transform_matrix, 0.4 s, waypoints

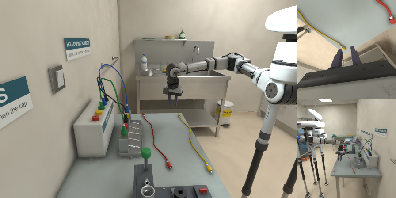R 577 -390 948, -12 -23 -97, 89 -45 0, 26. Base. Camera 805 550 1325, -7 -94 -35, -100 7 1
matrix: 0.435 0.893 -0.117 0.577 0.861 -0.451 -0.234 -0.390 -0.262 0.001 -0.965 0.948; gripper: 0.026
base: 0.000 0.000 0.000

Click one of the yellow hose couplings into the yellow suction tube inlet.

matrix: 0.026 0.999 -0.018 0.518 0.864 -0.032 -0.503 -0.439 -0.504 -0.002 -0.864 0.899
